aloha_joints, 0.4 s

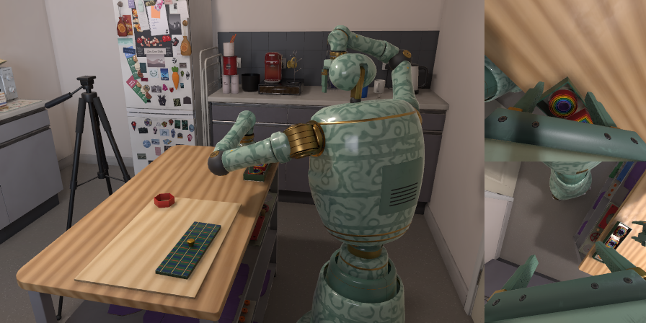R joints 151 34 -91 101 -95 135 -157, 388 -140 394, 0 0 -100, 0 100 0, 110. L joints 71 43 -52 108 126 -141 19, 506 233 67, 1 0 -100, 100 1 1, 79. Torso joints 224. Base. Camera -877 953 695, 83 -42 -36, -46 -89 -2
[1.243, 0.751, -0.914, 1.883, 2.191, -2.464, 0.335, 0.71, 2.629, 0.599, -1.589, 1.763, -1.665, 2.351, -2.743, 1.00, 0.224, 0.000, 0.000, 0.000]

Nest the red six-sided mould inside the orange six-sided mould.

[1.093, 0.964, -0.707, 1.894, 2.218, -2.468, 0.010, 0.71, 2.629, 0.599, -1.589, 1.762, -1.665, 2.351, -2.743, 1.00, 0.224, 0.000, 0.000, 0.000]
